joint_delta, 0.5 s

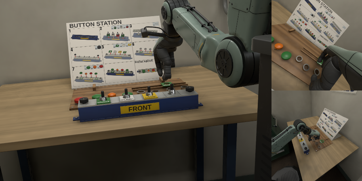R joints -6 4 109 -5 -76 8, 607 53 63, -1 1 -100, 100 -5 -1, 34, tips 21 20 133, 21 93 136, 8 53 89, -13 48 79. Torso joints 746. Base. Camera -371 326 331, 94 -16 -29, -19 -98 -7

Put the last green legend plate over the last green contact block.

R564586357537565441499t500500500i500500500m500500500r500500500 B500500500
